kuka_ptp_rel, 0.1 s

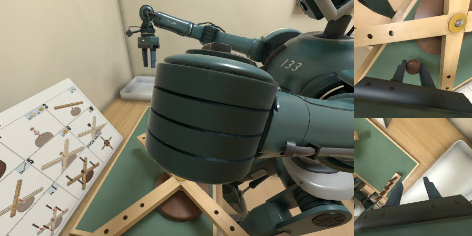R joints 96 37 -74 56 -85 105 -30, 581 -288 230, 0 21 -98, 78 -61 -13, 54. L joints 112 30 -115 121 -80 69 23, 356 87 88, 0 0 -100, 88 47 0, 34. Torso joints 377. Base. Camera 314 478 474, 15 -81 -57, -99 -16 -2

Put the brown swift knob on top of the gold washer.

R: PTP_REL {A1 -0.02, A2 0.06, A3 0.01, A4 0.03, A5 0.01, A6 -0.01, A7 -0.03}
L: PTP_REL {A1 1.62, A2 3.29, A3 -0.03, A4 1.44, A5 0.87, A6 1.21, A7 1.39}
L: GRIP(0.1)
